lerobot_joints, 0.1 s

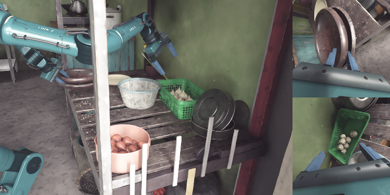R joints 56 65 -38 68 43 -77 -76, 545 -650 219, 36 -47 -81, -84 21 -50, 110. L joints 90 -8 -124 86 -142 62 20, 510 -109 75, 71 -14 -69, -67 16 -73, 31. Torso joints 212. Camera -415 -915 462, 86 33 -38, 36 -93 3
{"right_j1.pos": 55.5, "right_j2.pos": 64.6, "right_j3.pos": -37.9, "right_j4.pos": 67.5, "right_j5.pos": 42.8, "right_j6.pos": -76.9, "right_j7.pos": -76.0, "right_grip.pos": 100, "left_j1.pos": 89.9, "left_j2.pos": -7.8, "left_j3.pos": -124.1, "left_j4.pos": 86.0, "left_j5.pos": -141.9, "left_j6.pos": 62.0, "left_j7.pos": 19.9, "left_grip.pos": 28, "t1.pos": 212.2}

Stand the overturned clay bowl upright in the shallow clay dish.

{"right_j1.pos": 58.4, "right_j2.pos": 64.8, "right_j3.pos": -40.7, "right_j4.pos": 64.3, "right_j5.pos": 38.4, "right_j6.pos": -79.6, "right_j7.pos": -82.2, "right_grip.pos": 100, "left_j1.pos": 94.5, "left_j2.pos": -4.5, "left_j3.pos": -121.1, "left_j4.pos": 96.7, "left_j5.pos": -140.4, "left_j6.pos": 66.0, "left_j7.pos": 21.7, "left_grip.pos": 28, "t1.pos": 212.4}
